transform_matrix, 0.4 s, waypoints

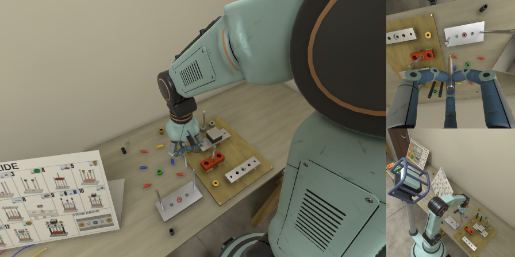R 344 1 209, -1 -1 -100, 63 77 -1, 7, tips 0 -12 132, 10 6 132, -9 5 132. Base. Camera 39 167 696, 56 -37 -74, -55 -84 0
matrix: -0.775 0.632 -0.008 0.344 0.632 0.775 -0.012 0.001 -0.002 -0.014 -1.000 0.209; gripper: 0.007; thumb: 0.000 -0.012 0.132; index: 0.010 0.006 0.132; middle: -0.009 0.005 0.132
base: 0.000 0.000 0.000

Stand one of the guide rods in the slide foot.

matrix: -0.745 0.667 -0.004 0.289 0.667 0.745 -0.006 0.033 -0.001 -0.008 -1.000 0.160; gripper: 0.000; thumb: 0.000 -0.003 0.126; index: -0.002 -0.001 0.122; middle: 0.003 -0.001 0.122
